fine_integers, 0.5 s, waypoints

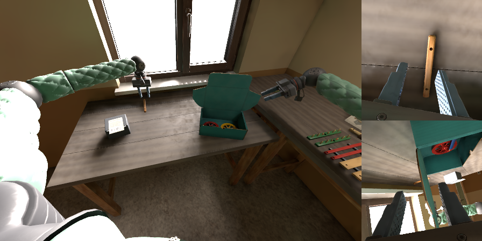R 887 -234 203, -13 81 -57, -99 -13 4, 46. L 816 487 119, 0 0 -100, -36 93 0, 40. Base. Head 17 42. Camera 144 26 604, 70 22 -68, 29 -96 0
88734,-23374,20280,-17655,15744,9532,4623,81602,48660,11931,5796,-30874,61,4010,0,0,0,2977,7335

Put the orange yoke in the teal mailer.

88742,-23354,20317,-17657,15738,9532,4623,83190,52002,9246,8039,-30435,-2,4010,1,4,0,2961,7332
